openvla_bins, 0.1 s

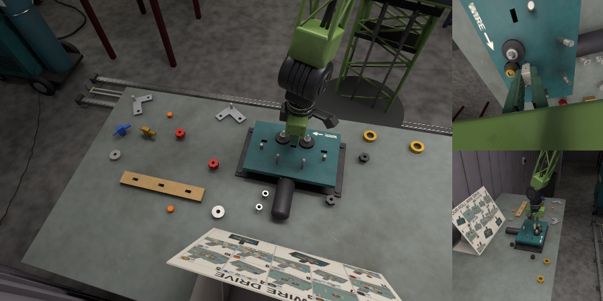R 190 -30 841, 10 53 84, -27 83 -49, 13. Base. Camera 1648, -10 -53 -84

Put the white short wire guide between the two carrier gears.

129 130 132 128 128 128 15 128 128 128
